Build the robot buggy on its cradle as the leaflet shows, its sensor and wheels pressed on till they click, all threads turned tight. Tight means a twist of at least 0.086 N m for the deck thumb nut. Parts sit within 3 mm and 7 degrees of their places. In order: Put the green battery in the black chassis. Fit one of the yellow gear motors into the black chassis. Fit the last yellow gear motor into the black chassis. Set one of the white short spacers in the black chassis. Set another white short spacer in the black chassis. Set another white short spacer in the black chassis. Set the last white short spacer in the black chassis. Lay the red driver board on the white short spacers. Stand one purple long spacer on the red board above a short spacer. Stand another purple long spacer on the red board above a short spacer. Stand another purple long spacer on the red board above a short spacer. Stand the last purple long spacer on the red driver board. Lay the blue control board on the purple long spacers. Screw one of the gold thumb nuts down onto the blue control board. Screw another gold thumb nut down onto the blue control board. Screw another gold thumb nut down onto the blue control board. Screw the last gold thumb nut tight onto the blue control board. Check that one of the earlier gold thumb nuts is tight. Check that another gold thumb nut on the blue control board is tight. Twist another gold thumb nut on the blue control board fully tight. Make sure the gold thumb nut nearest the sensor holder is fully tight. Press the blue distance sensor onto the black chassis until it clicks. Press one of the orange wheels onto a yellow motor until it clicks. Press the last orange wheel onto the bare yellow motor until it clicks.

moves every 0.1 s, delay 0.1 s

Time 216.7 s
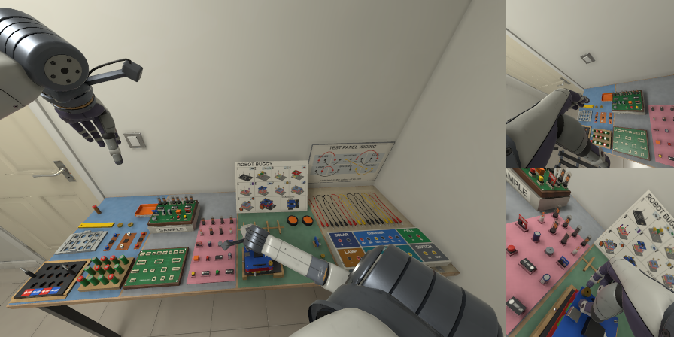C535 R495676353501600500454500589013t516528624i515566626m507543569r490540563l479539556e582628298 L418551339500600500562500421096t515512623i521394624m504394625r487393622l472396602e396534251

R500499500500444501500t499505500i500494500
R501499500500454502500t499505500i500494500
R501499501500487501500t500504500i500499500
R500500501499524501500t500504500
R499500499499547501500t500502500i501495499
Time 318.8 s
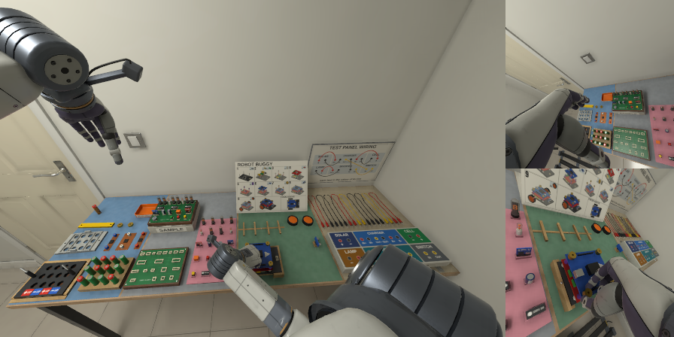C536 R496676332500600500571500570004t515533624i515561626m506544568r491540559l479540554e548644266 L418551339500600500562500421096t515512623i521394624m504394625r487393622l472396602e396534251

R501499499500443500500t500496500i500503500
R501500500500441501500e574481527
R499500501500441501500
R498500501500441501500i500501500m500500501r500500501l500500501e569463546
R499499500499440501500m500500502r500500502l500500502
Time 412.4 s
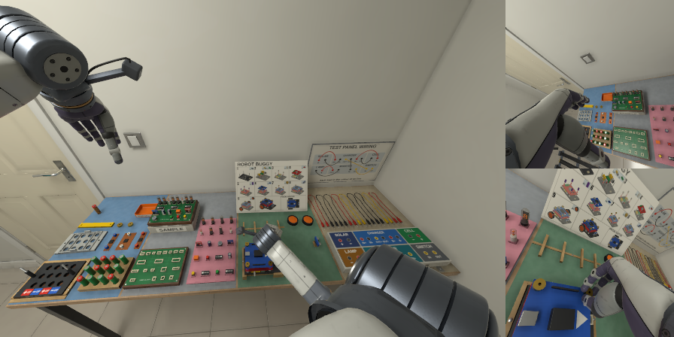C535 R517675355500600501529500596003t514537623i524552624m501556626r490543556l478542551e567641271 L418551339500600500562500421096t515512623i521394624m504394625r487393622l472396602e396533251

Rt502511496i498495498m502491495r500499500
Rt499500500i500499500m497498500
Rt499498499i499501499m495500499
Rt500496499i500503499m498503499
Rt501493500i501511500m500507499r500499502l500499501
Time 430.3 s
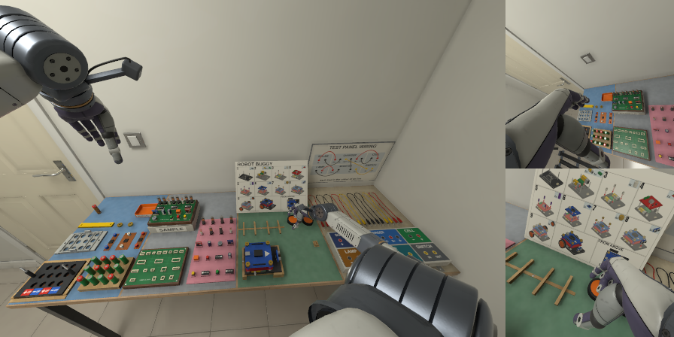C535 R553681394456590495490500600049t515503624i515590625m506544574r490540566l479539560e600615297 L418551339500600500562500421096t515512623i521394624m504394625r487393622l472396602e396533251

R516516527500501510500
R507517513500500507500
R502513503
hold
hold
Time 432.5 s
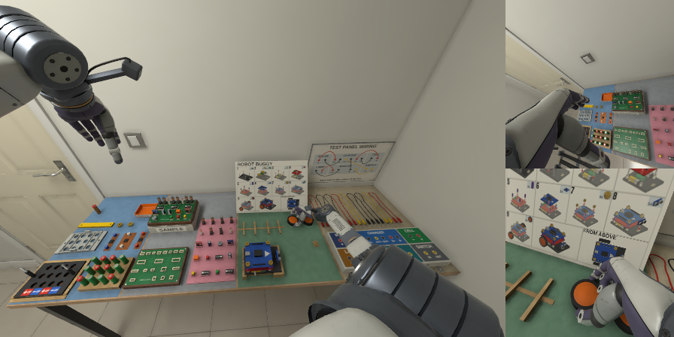C535 R557694401447585495491500600036t515511624i515580625m506544569r490540561l479540555e587622305 L418551339500600500562500421096t515512623i521394624m504394625r487393622l472396602e396533251

R500461499507496495500m500500497r500501497l500500498
R499449497510494494500
R494449491511492493500m500500497r500501498l500501498
R488457483513491492500
R482471474514490492500
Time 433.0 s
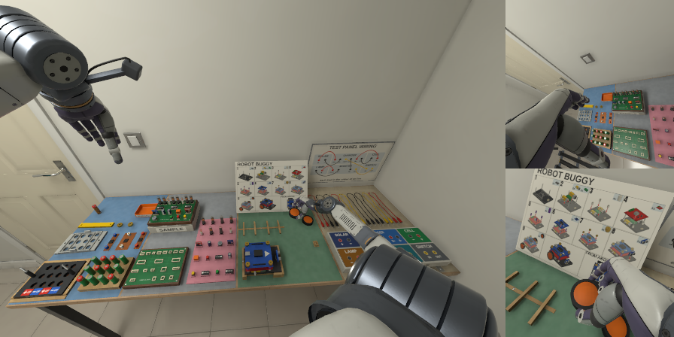C535 R556673399457590504480486597036t515511624i515580625m506544564r490541558l479540552e603613296 L418551339500600500562500421096t515512623i521394624m504394625r487393622l472396602e396533251

R477483468514490492500m500501499r499501499l500501499
R474491463515490492500
R473495461515490492500
R474498460514490492500r500501499
R473498460515490491500
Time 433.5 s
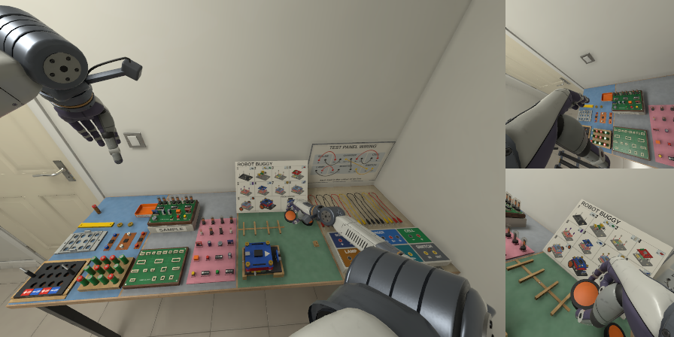C535 R545666382468592522461466585037t515511624i515580625m506545563r490542557l478541551e607615278 L418551339500600500562500421096t515512623i521394624m504394625r487393622l472396602e396533251

R473498460515490491500
R473498460515489491500
R474498461514490491500
R473499461514490491500
R473499460514490492500
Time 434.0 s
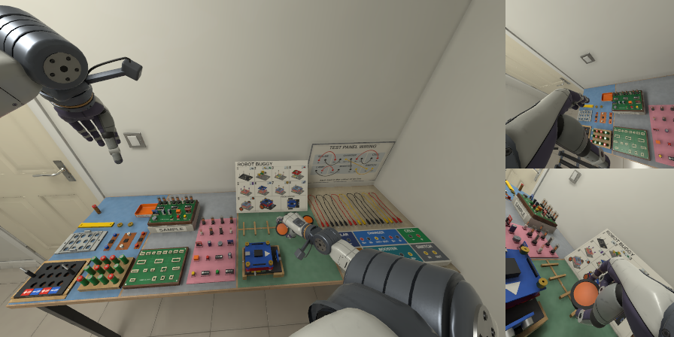C535 R532665362477588542440454566037t515511624i515580625m506545563r490542556l478541551e603620259 L418551339500600500562500421096t515512623i521394624m504394625r487393622l472396602e396533251

R474499460515489492500
R474498460515490491500
R474498461515490491500
R474499460514490491500
R474499461514490491500
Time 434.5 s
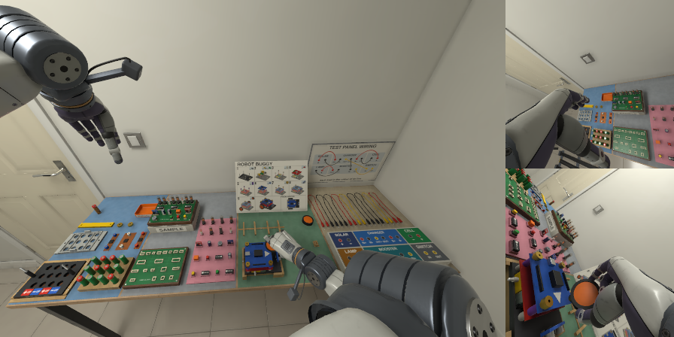C535 R519663342481577561423450540037t515511624i515580625m506545563r490542556l478541551e599620242 L418551339500600500562500421096t515512623i521394624m504394625r487393622l472396602e396533251

R475501461514490492500
R476504463515490492500
R479514468515489491500
R484527475514490491500
R490539484513491492500
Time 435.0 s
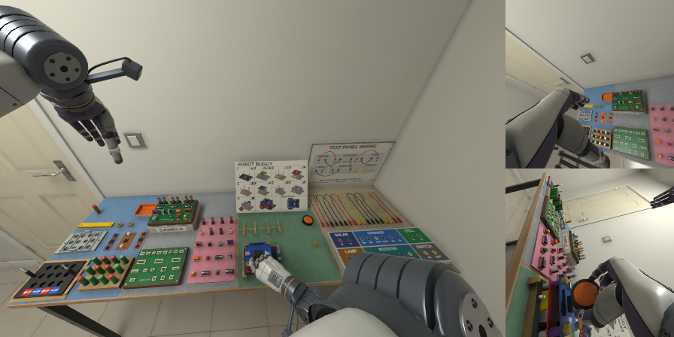C535 R507666324480562576411456512037t515511624i515580625m506545563r490542556l478541551e595619233 L418551339500600500562500421096t515512623i521394624m504394625r487393622l472396602e396533251

R495549491512491493500
R499548497509493494500e496513521
R501537500506495496500e496511518
R501522501504497497500e496507511
R500510500
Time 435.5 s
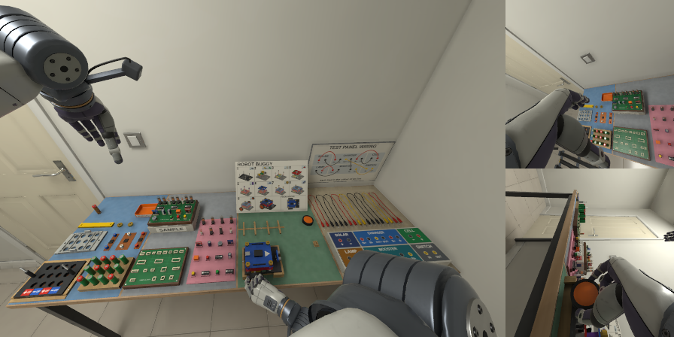C535 R505687321476550583406465494037t515511624i515580625m506545563r490542556l478541551e592625239 L418551339500600500562500421096t515512623i521394624m504394625r487393622l472396602e396533251

hold
hold
hold
hold
hold
hold
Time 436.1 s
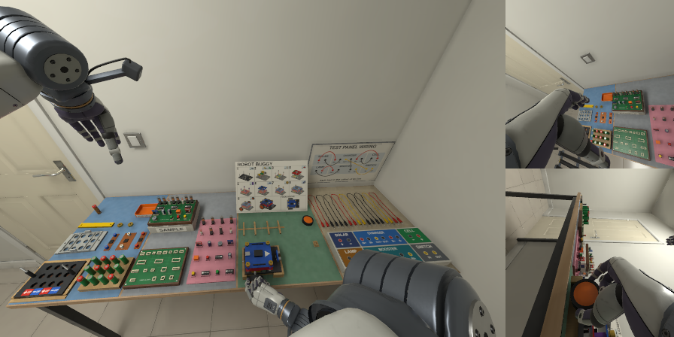C535 R505688321476550583406466493037t515511624i515580625m506545563r490542556l478541551e592625240 L418551339500600500562500421096t515512623i521394624m504394625r487393622l472396602e396534251

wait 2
R499499501499501500500
R498498501498502500500
R498498501498502501500
R499500501
R499500502
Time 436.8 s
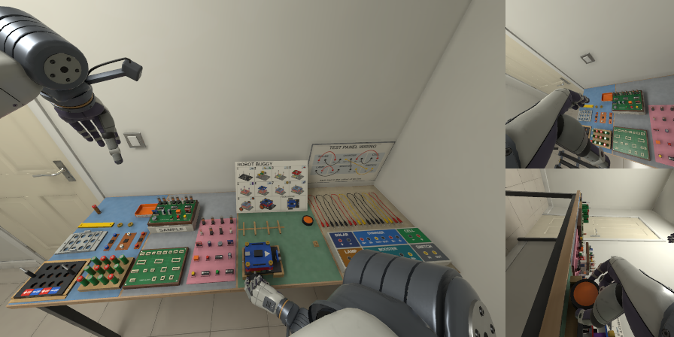C535 R505688321478551583406465496037t515511624i515580625m506545563r490542556l478541551e591625239 L418551339500600500562500421096t515512623i521394624m504394625r487393622l472396602e396534251

R499500503
R500500504
R500500504
R500500503
R500500503
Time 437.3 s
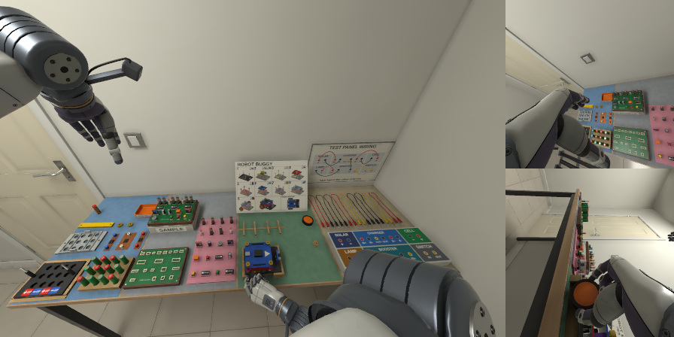C535 R504688323477551583406465496037t515511624i515580625m506545563r490542556l478541551e591626240 L418551339500600500562500421096t515512623i521394624m504394625r487393622l472396602e396533251

hold
R500500502
hold
R500500502
R500500502
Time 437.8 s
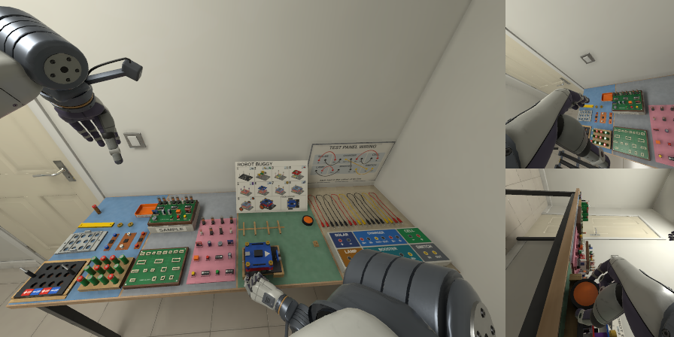C535 R504688324477551583406465496036t515511624i515580625m506545563r490542556l478541551e591626241 L418551339500600500562500421096t515512623i521394624m504394625r487393622l472396602e396533251

hold
hold
R500500503t501526496i503474495
R500500506t502541489i505461487
R499500508t504547485i506455483
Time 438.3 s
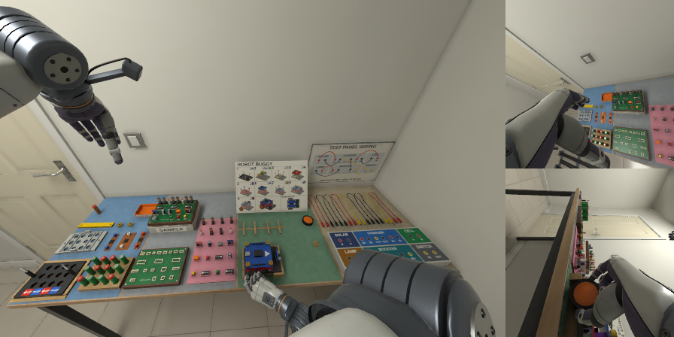C535 R504688325477551583406465496036t515511624i516579625m506545563r490542556l478541551e591626242 L418551339500600500562500421096t515512623i521394624m504394625r487393622l472396602e396534251

R499500510t504548485i505454483
R499500512
R499500515i506454483
R498500517
R498500519
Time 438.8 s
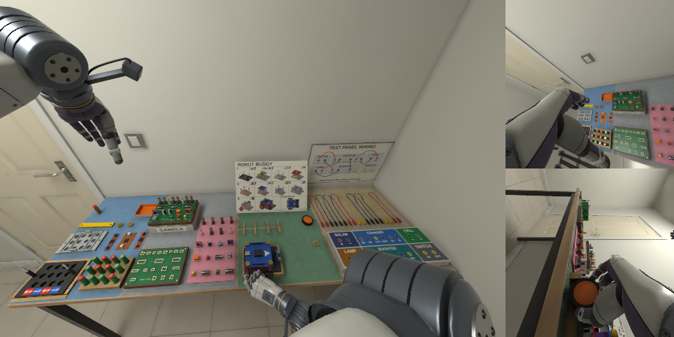C535 R504688327477552582406465496035t516512624i515580625m506545563r490542556l478541551e591627245 L418551339500600500562500421096t515512623i521394624m504394625r487393622l472396602e396534252

hold
R498501518
R498501518501501500500
hold
hold
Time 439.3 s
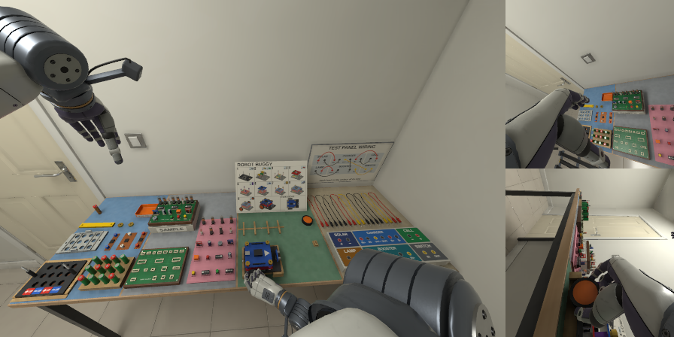C535 R504688328477552582406466496035t518512624i516580624m506545563r490542556l478541551e591627246 L418550339500600500562500421096t515512623i521394624m504394625r487393622l472396602e396534253

R498501512t502544487i505457486
R499501507t501537490i504463489
R499501502t500533492i503467492
R500500497t500530494i503470494
R500501494t500528495i501472495
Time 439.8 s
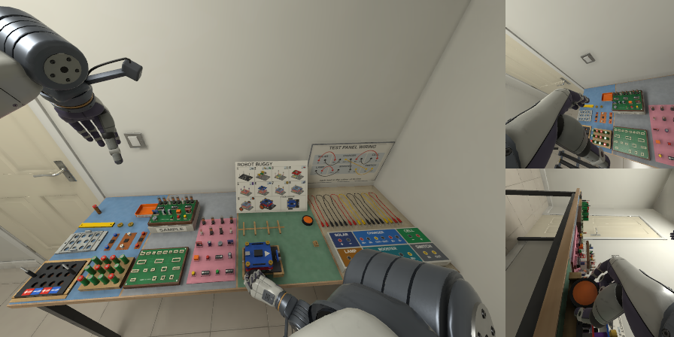C535 R504688325477552583406466496036t516512624i515579625m506545563r490542556l478541551e591626242 L418551339500600500562500421096t515512623i521394624m504394625r487393622l472396602e396534251

R501500492t502526495i504474495
R501500493t502525496i504475495
Rt502524496i503476495
Rt503524496
Rt503523497i502477496
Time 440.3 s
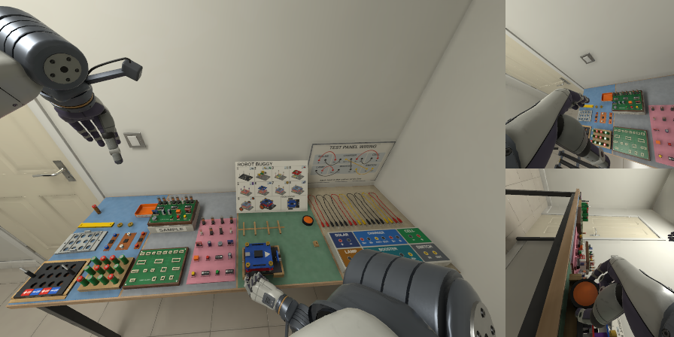C536 R504688324477551583406465495036t515511624i514579625m506545563r490542556l478541551e591626241 L418551339500600500562500421096t515512623i521394624m504394625r487393622l472396602e396533251

hold
Rt504523497i503478496
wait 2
R500500499
R500500502t503517498i502483498
Rt501506500i501494500
Rt500499500i500501500
Rt499497500i499503500
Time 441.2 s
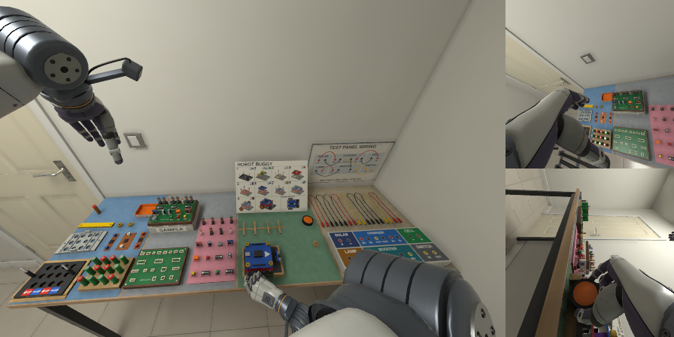C535 R504687325477551583406465496038t516510625i515580625m506545563r490542556l478541551e591626242 L418551339500600500562500421096t515512623i521394624m504394625r487393622l472396602e396534251

Rt499495500i499505500
Rt499494500i500508500m500499505r500500503l500499502
Rt500496500i501506500m500498507r500499504l501498505
R500500500t500499500i501502500m500499507r500498507l500499504
R500499499m500500506r500500504
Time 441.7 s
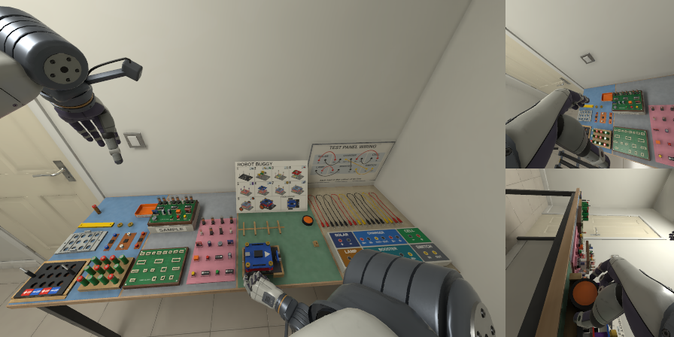C535 R504688325478551583406466496047t515504625i515589625m506543569r490542559l478540555e590626241 L418551339500600500562500421096t515512623i521394624m504394625r487393622l472396602e396534251

R502494492t500501500r500500503l500500502
R504487484t500499500i500502500m500500503r500500502
R504474483499501499500r500500502
R504462490499503499500r500500502l500500502
R507459502499504498500
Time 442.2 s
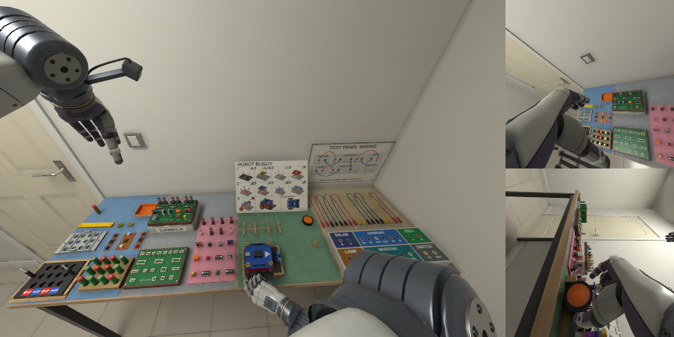C535 R506680319479552583406466497048t515504625i515590626m506543574r490541564l478540557e593621233 L418551339500600500562500421096t515512623i521394624m504394625r487393622l472396602e396534251

R513463513498506498500r500499501
R522473527497508497500r500499501l501500501
R529483536497509497500
R533489541497509496500
R535491541497510496500
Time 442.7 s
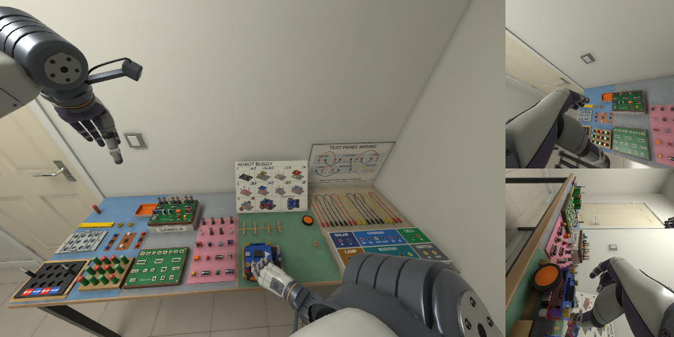C535 R516666331492557582405471511048t515503625i515590625m506543574r490540566l479540559e597618234 L418551339500600500562500421096t515512623i521394624m504394625r487393622l472396602e396534251

R535492541497510496500
R534493541497509496500
R534493541496509496500
R535493541496510496500e503507522
R535493541497510496500e501507523
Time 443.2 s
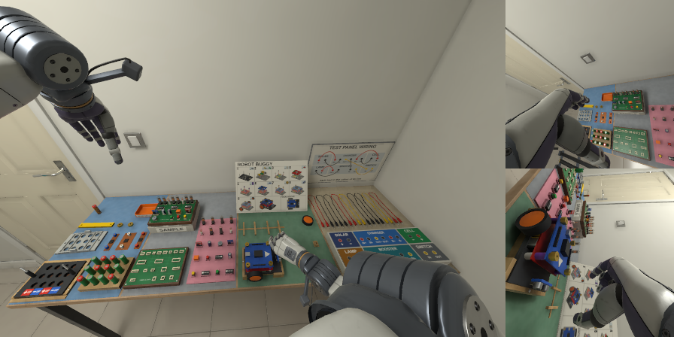C535 R534662352509562578406479528048t515503625i515590625m506543574r490540566l479540559e600620245 L418551339500600500562500421096t515512623i521394624m504394625r487393622l472396602e396534251

R535493542497510496500e503506526
R534493541497509496500e504503530
R534492541497509496500
R534493541497509496500
R535493542497510496500
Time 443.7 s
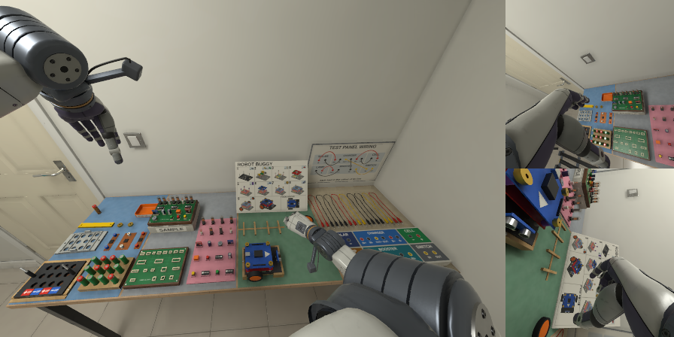C535 R553658374526565571411487544048t515503625i515590625m506543574r490540566l479540559e602621261 L418551339500600500562500421096t515512623i521394624m504394625r487393622l472396602e396534251

R534493541497510496500
R534493541496510496500
R533494540496509496500
R532496538497509496500
R523501528498507497500
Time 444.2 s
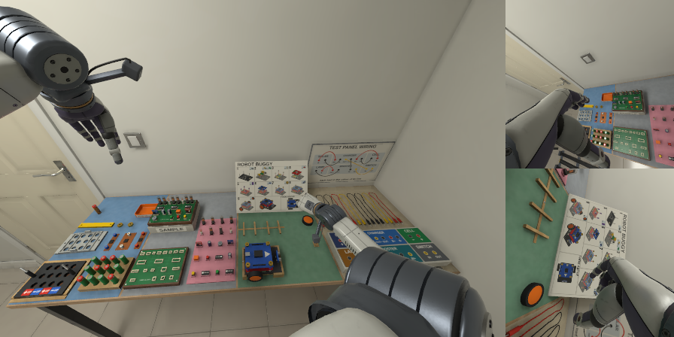C535 R571655395542567561419497559048t515503625i515590625m506543574r490540566l479540559e603619279 L418551339500600500562500421096t515512623i521394624m504394625r487393622l472396602e396534251

R514505518499505498500
R506505508
R502502502
hold
hold
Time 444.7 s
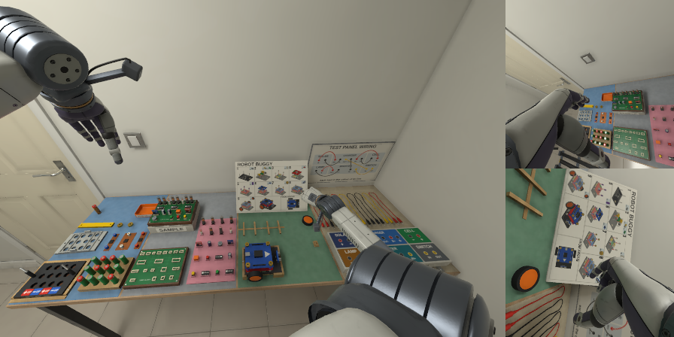C535 R577657402547567558423499564048t515503625i515590625m506543574r490540566l479540559e602620283 L418551339500600500562500421096t515512623i521394624m504394625r487393622l472396602e396534251

hold
hold
R500501500
R500504500e499506500 L500504500e500504500
R500511499e499512500 L500511500e500511500
R500518500499500500500e499519500 L500518500e500518500
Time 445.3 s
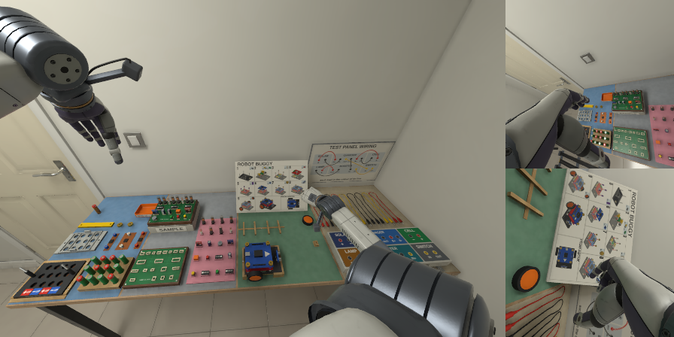C535 R576657402547567558423499564048t515503625i515590626m506543574r490540566l479540559e601620283 L418551339500600500562500421096t515512623i521394624m504394625r487393622l472396602e396534251

R500524500e499522500 L500524500e499523500
R500527501e498524500 L500528500e498525500
R500525500e499522500 L500525500e499523500
R500521500e500521500 L500521500e500521500
R500520500e501521500 L500519500e501520500
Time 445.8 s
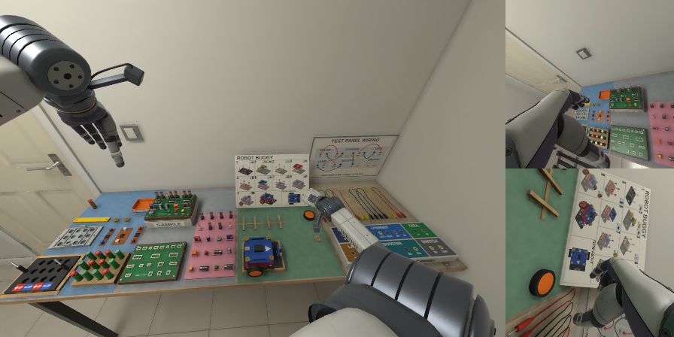C535 R576658401547567557423500564048t515503625i515590625m506543574r490540566l479540559e601620283 L418553339500600500562500422096t515512623i521394624m504394625r487393622l472396602e395535251

R500522500e500522500 L500521500e501522500
R500522500e500522500 L500522500e500522500
R500522500e500522500 L500522500e500522500
R500521500e500522500 L500522500e500522500
R500520500e501521500 L500520500e501521500
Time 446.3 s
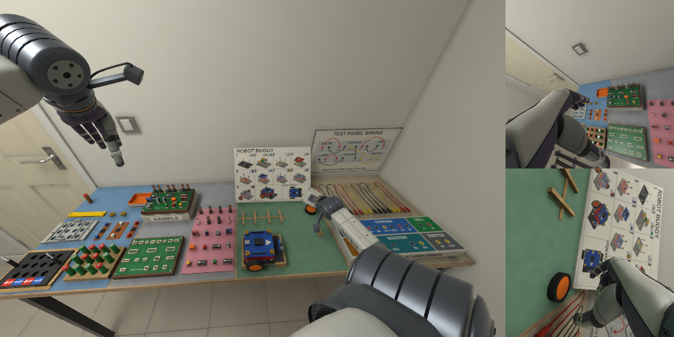C535 R576658402547567557423500564048t515503625i515590626m506543574r490540566l479540559e601620283 L418553339500600500562500421096t515512623i521394624m504394625r487393622l472396602e395534251

R500515500e502520500 L500515500e502518501
R500508500e502512500 L500508500
Re501504500
hold
hold
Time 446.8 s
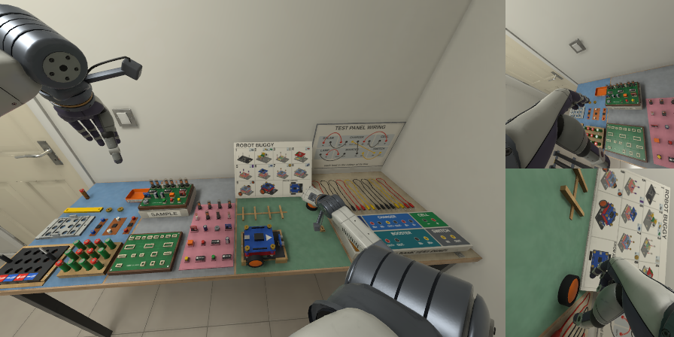C535 R576656402547567557423500564048t515503625i515590625m506543574r490540566l479540559e601620283 L418551339500600500562500421096t515512623i521394624m504394625r487393622l472396602e396533251

hold
hold
R500508499
R500515499 L500500500
R500518499
R500517500t500503500i500496500
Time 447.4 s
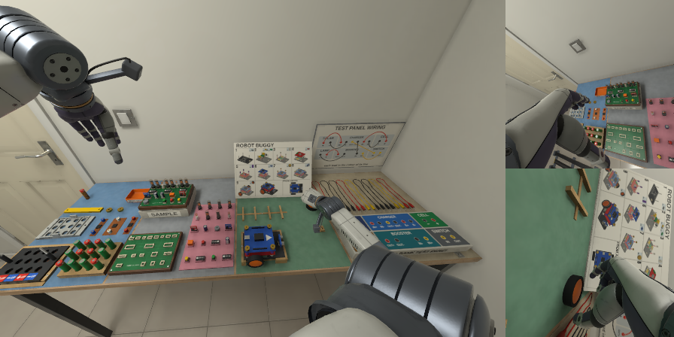C535 R576660401547567557423500564048t515503625i515590625m506543574r490540566l479540559e600621283 L418551339500600500562500421096t515512623i521394624m504394625r487393622l472396602e396533251

R500512500
R500507500i500496500
Rt500503500i500495500
hold
Rt500503500i500495500
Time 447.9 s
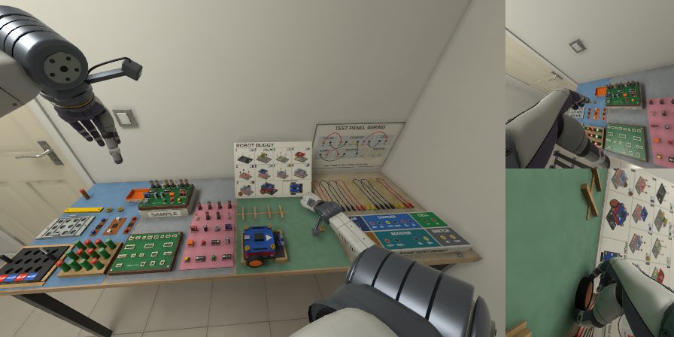C535 R576665401547567557423500564042t515507625i515584626m506543574r490540566l479540559e599622282 L418551339500600500562500421096t515512623i521394624m504394625r487393622l472396602e396533251

Ri500495500
Rt500503500i500495500
Rt500502500i500497500
Rt501510499i501490499m500500498r500500498l500500499
Rt501518498i502483497m500500497r500500497l500500497
Rt501520498i502481497m500500497
R499494499499500500500t501522497i502478496m500500497r500500497l501501498
R498485499496498502500m500500497r500500497l501501498
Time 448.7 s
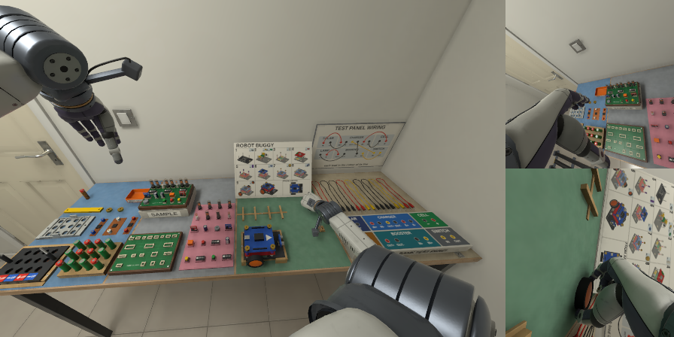C535 R576664401547567557423500564036t515510624i516579625m506543571r490540563l479540557e599622282 L418551339500600500562500421096t515512623i521394624m504394625r487393622l472396602e396533251

R492479496491495505500m500500497l501501498
R483482493487492507500m500500497r500500497l500500498
R475487489485491508500
R472492488484491508500m500500497r500501497l500500498
R471494488484490509500
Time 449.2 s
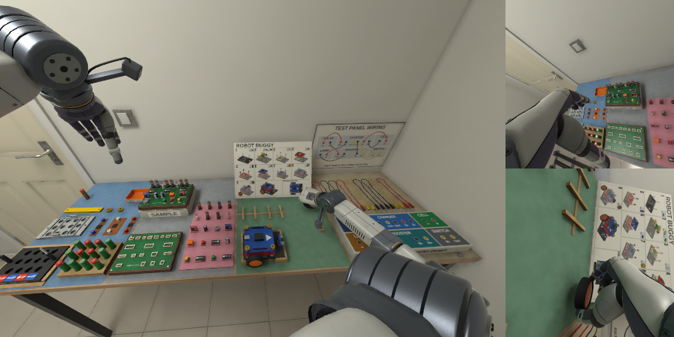C535 R568657397534581547416504554035t515511624i515579625m506543567r490540559l479540554e609608291 L418551339500600500562500421096t515512623i521394624m504394625r487393622l472396602e396533251

R471495488484490509500
R471497488484491509500m500501498r500501498l500501498
R470497488484491509500
R470497488484491509500
R470497488484490509500m500501499r499502499
